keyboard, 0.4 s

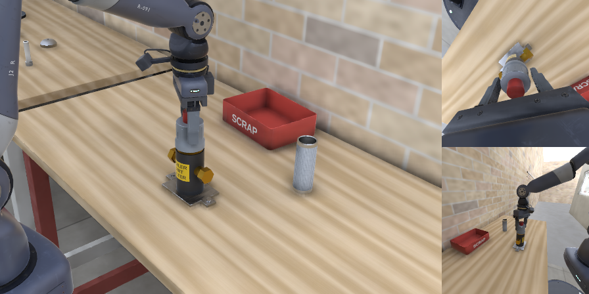R -50 514 991, 0 100 1, -22 -1 97, 65. Base. Camera 1509, 1 49 87, 100 -2 0

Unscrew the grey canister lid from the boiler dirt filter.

> e52 j1
